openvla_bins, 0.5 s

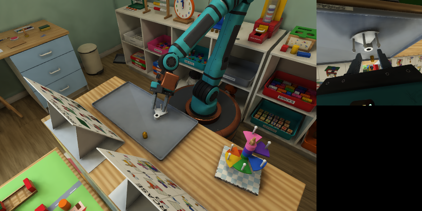R 1 13 898, -21 97 13, 91 24 -32, 46. Camera 688, -6 -72 -69

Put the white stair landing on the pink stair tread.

123 149 130 128 128 128 107
